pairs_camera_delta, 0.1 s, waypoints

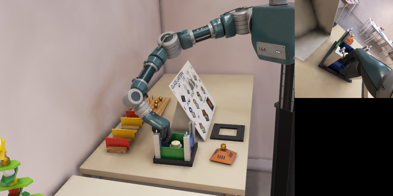R 64 179 1320, 11 93 35, 95 1 -32, 5, tips 16 36 125, 24 55 126, 6 56 126, -10 43 56, -22 42 51. Base. Camera 714, -9 -93 -36

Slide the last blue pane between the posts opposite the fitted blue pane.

position x=+0 y=+0 z=+1 rotation rx=+0.0 ry=+0.2 rz=-0.3 grip=+2 thumb thumb_x=+0 thumb_y=+0 thumb_z=+0 index index_x=+0 index_y=+2 index_z=+0 middle middle_x=+0 middle_y=+2 middle_z=+0 ring ring_x=+0 ring_y=+0 ring_z=+0 little little_x=+0 little_y=+0 little_z=+0 | base forward=+0 left=+0 turn_left=+0.0
